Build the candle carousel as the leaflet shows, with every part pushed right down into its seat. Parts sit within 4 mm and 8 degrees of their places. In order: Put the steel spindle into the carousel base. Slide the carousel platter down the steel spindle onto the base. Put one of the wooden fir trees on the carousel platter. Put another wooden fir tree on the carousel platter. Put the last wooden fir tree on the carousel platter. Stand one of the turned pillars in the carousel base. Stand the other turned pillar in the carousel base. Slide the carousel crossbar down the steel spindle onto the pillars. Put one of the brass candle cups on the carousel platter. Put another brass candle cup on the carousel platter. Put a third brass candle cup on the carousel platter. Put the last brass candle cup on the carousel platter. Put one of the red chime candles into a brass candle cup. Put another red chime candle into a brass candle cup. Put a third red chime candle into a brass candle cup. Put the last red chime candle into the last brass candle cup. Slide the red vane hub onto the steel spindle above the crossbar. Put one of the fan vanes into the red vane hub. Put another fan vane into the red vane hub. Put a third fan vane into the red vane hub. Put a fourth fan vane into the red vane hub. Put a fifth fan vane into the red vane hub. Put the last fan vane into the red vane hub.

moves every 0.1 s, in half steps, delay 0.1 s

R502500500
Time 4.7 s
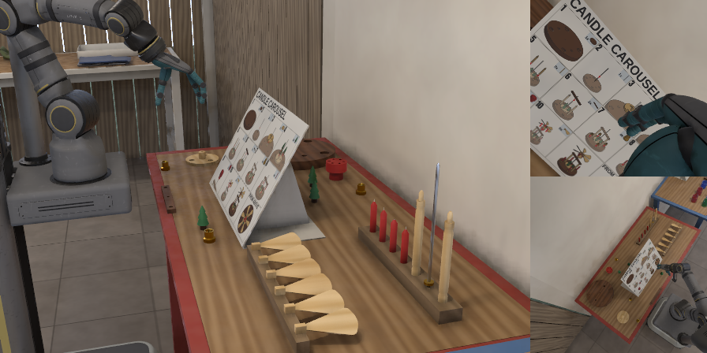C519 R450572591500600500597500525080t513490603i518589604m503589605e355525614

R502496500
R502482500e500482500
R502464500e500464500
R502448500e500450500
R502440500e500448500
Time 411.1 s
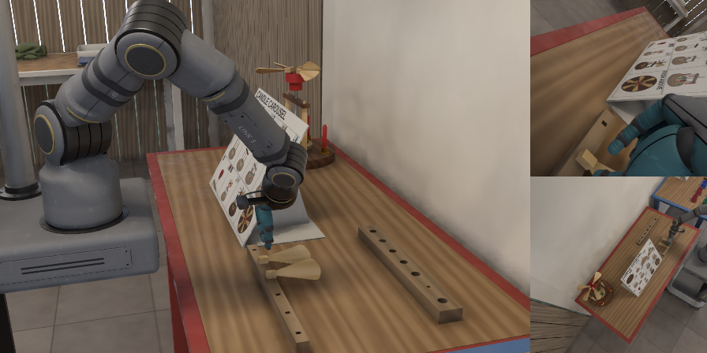C519 R498626515500600500476501597009t513524604i513555605m505537562e462523461

R500500500
hold
hold
R501504504
R501510508
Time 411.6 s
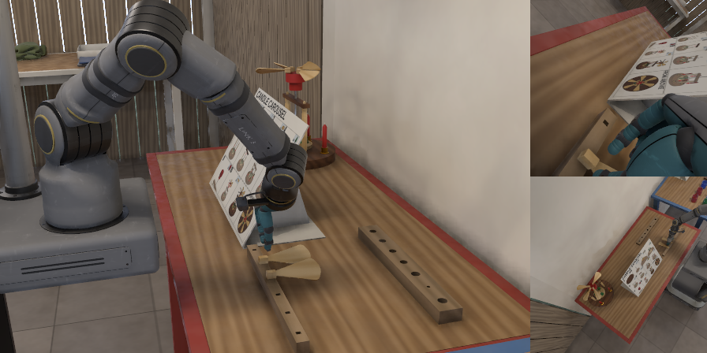C519 R498627515500600500476500597009t513524604i513555605m505537562e462524461

R500518514
R498526518500498500500t500502500i500498500
R498534516
R499538510t500506499i500494499m500500498
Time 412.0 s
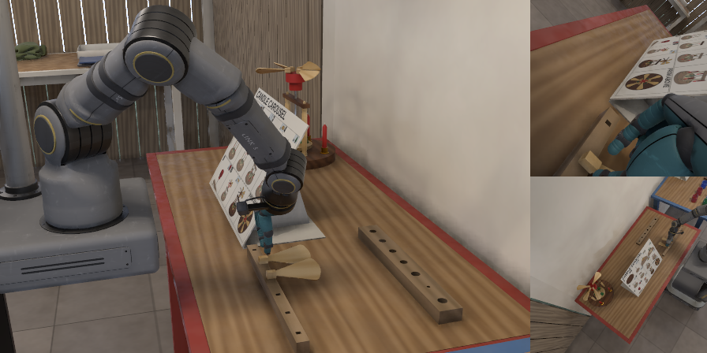C519 R498631518500600500475500597008t513525604i513554605m505537562e465527462

R501532504t500499500i499500500m500500501
R500522502t500503499i500497499m500499500
Rt500499501i500502501m500500501
R500504500t500502500i500498500
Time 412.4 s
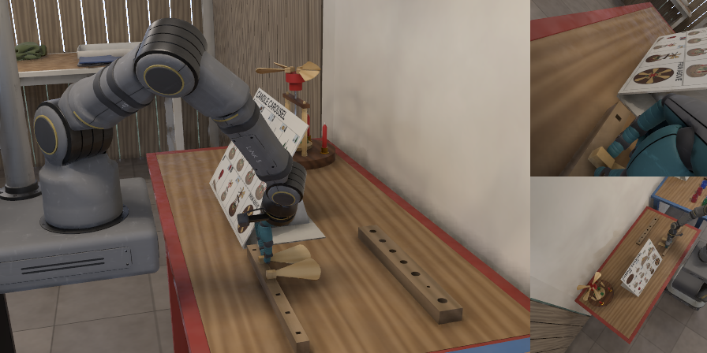C519 R498636519500600500475500597004t513527604i513551605m506536562e467530462

Rt501505499i501494499m500500498
Rt500502500i500497500m500500501
Rt500502501i500497501
Rt500499500i500499500m500500501
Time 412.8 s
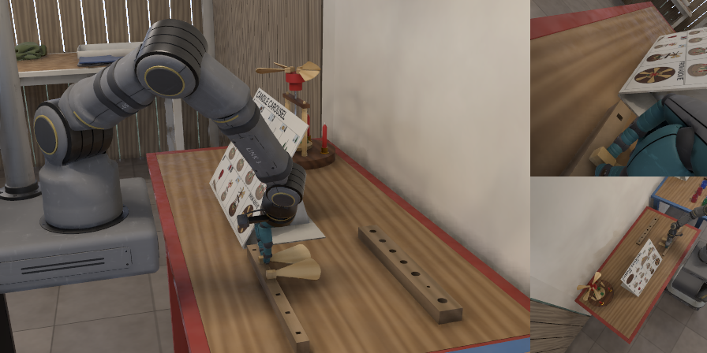C519 R498636519500600500475500597002t513529604i513550606m506536562e467530462

Rt500504499i501495498m500500498
Rt500506498i501493497
Rm500500497
Rt500508498i501493498m500500497
hold
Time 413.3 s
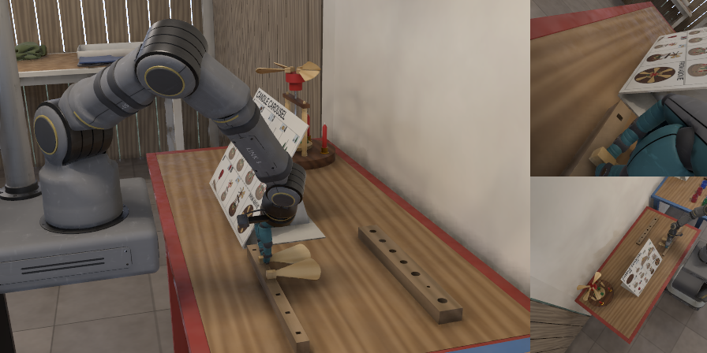C519 R498636519500600500475500597000t513530604i513548605m506537560e467530462

Rt501507498m500500497
Ri501492497
Rm500500497
hold
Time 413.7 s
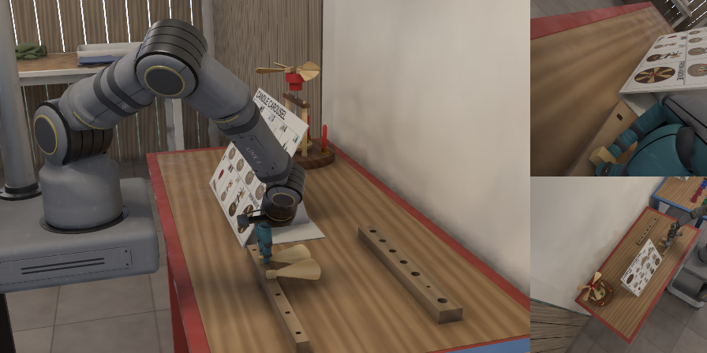C519 R498636519500600500475500597000t513530604i513548605m506537557e467530462

hold
R500486500m500500498
R500472500
R504450503
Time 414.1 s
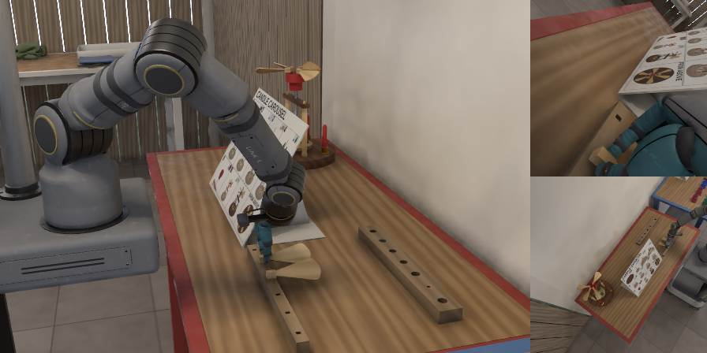C519 R498635519500600500475500597000t513530604i513548605m506537554e467530462

R509434509m500501499
R521414522500504500500
R532402532502508500500
R542394543502510500500
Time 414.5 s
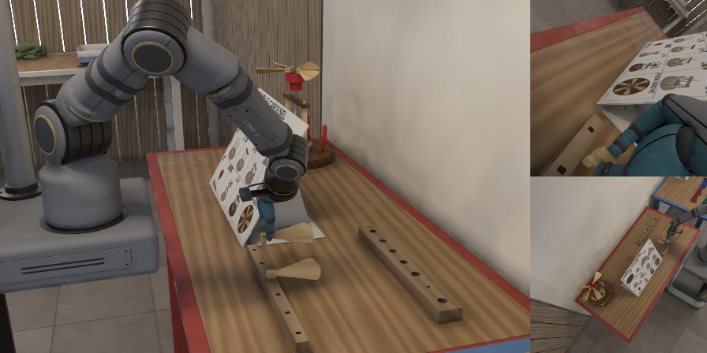C519 R501620522500600500477500597000t513530604i513548605m506538553e461520465

R546390547500512500500
R547388549500514500500
R547388549500516500500
R547390549502516502500
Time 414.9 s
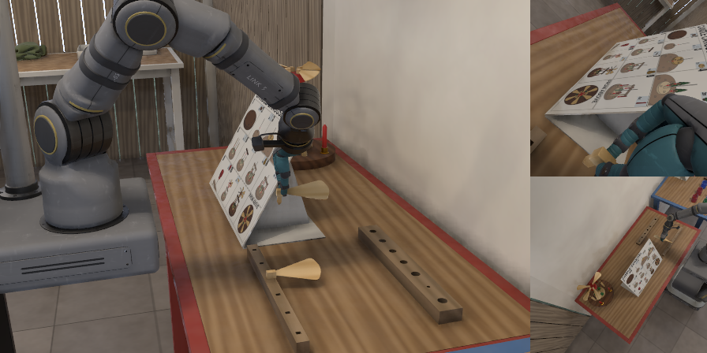C519 R509599531501600499485501599000t513530604i513548605m506538553e457513472

R549390550502516502500
R551392550502516500500
R548392548500516500500
R546398545500514500500
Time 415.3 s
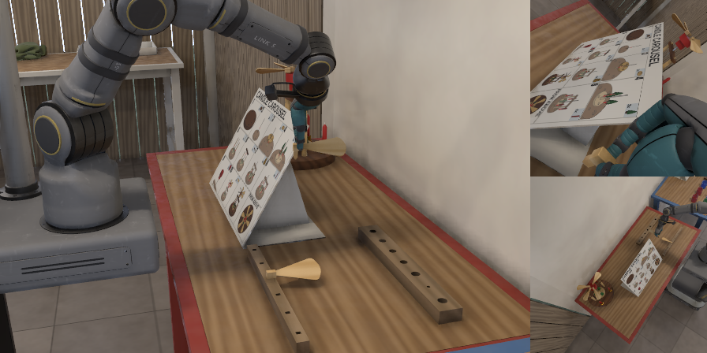C519 R518579540500600500496500600000t513530604i513548605m506538553e456510479

R542408541500512500500
R532432532500510500500
R521456522500508500500
R511478509
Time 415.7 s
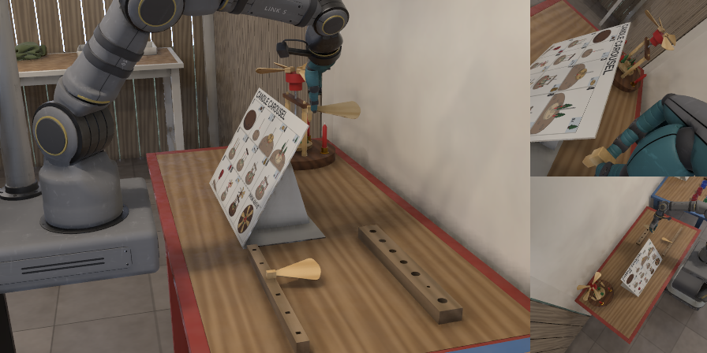C519 R524565546500600499502501600000t513530604i513548605m506538553e458510484

R504490503
hold
hold
hold
hold
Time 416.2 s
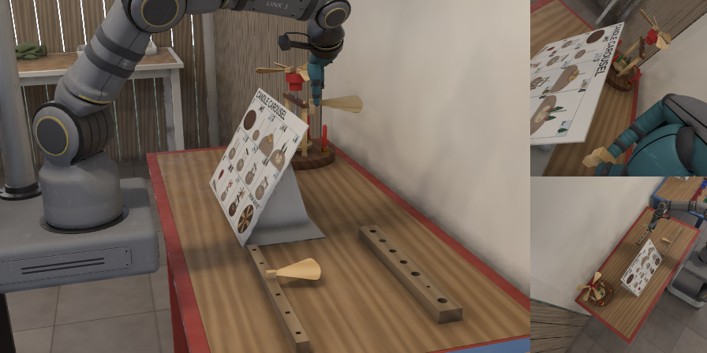C519 R524564547500600500503500600000t513530604i513548605m506538553e458510485

hold
B500502500
B501507500
R500500500 B503515500
B504524500
B505532500
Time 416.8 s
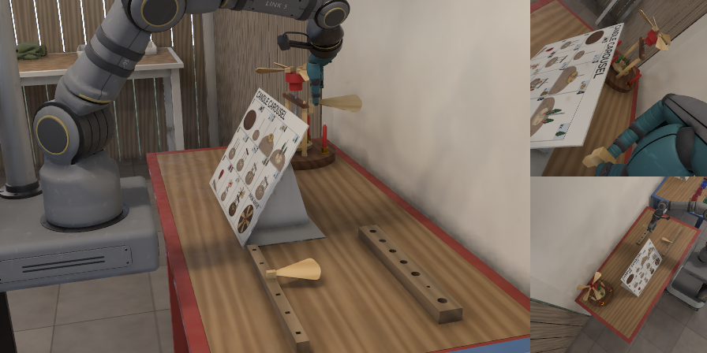C519 R524564549500600500503500600000t513530604i513548605m506538553e458510488

B506539500
B507546501
B508552501
B509558500
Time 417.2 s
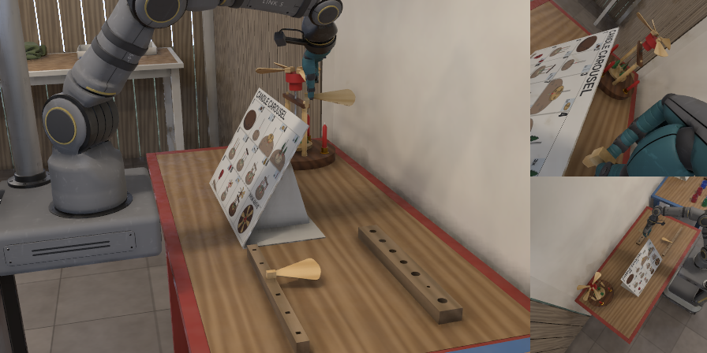C519 R522564568500600500503500600000t513530604i513548605m506538553e456510509

Rt501508497i501494498 B510563500
B511567501
B511570501
B512572500
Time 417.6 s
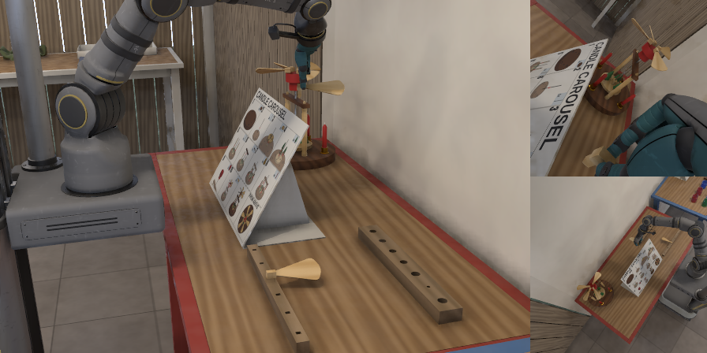C519 R520564596500600500503500600000t513531604i513549605m506538553e453510537

B512573500
B512573501
B511572501
B511570500
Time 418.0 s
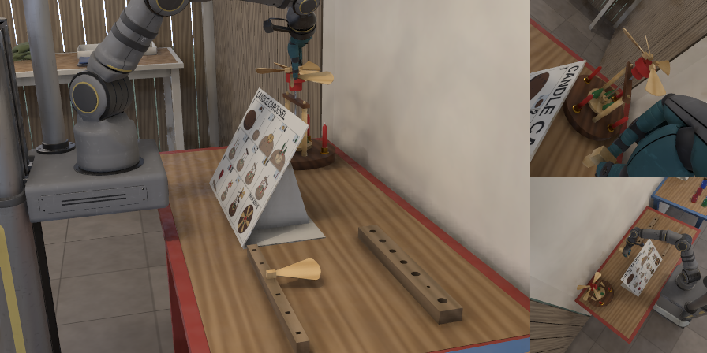C519 R517564627500600500503500600000t513531603i513549605m506538553e450510568

B510567500
B510563501
B510559501
B509554500
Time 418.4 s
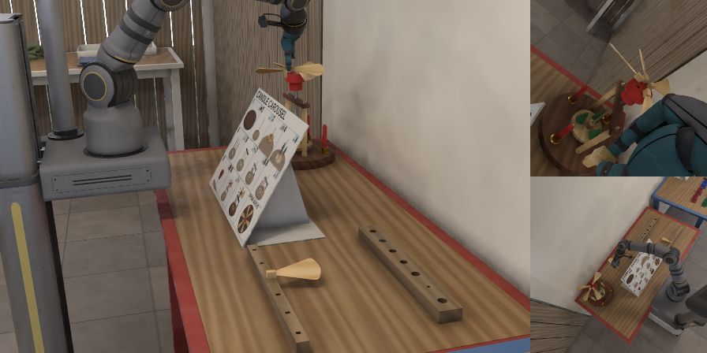C519 R514564655500600500502500600000t513531603i513549605m506538553e447510595

B507548500
B506541500
B505533500
B504525500
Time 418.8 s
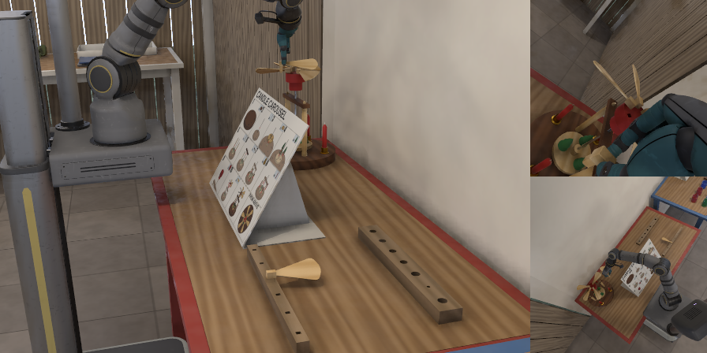C519 R512564674500600500503500600000t513531603i513549605m506538553e446510613

B503517501
B502509500
hold
hold
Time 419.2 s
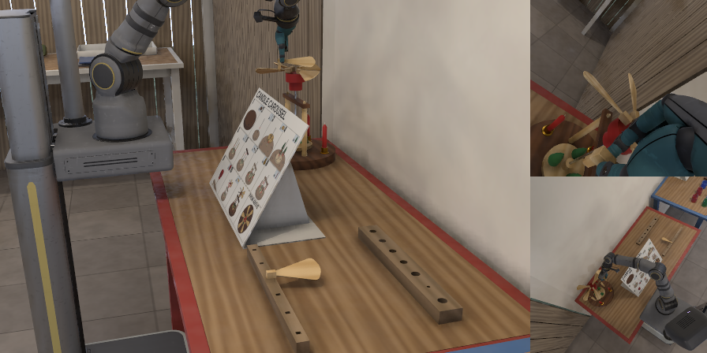C519 R511564681500600500502500600000t513531603i513549605m506538553e445510618

hold
hold
R502500502
R505498509500502500500
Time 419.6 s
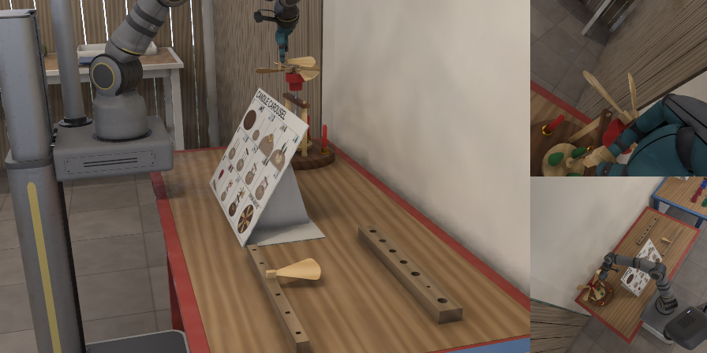C519 R511564680500600500503500600000t513531603i513549605m506538553e445510618

R513494523
R528492545498506498500
R542490567498508496500
R557494588495512495500
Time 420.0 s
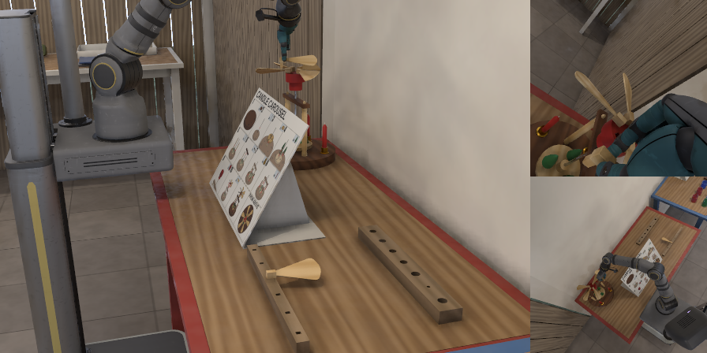C519 R515563686500600499505501600000t513531603i513549605m506538553e450513622

R564498595495512495500
R561512589495510495500
R552524576495506495500
R532532550
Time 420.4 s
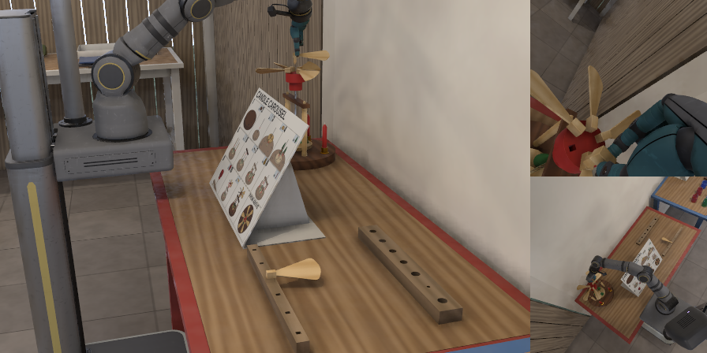C519 R525564702502600496511504599000t513531603i513549605m506538553e460525637

R517530526
R507518507
hold
hold
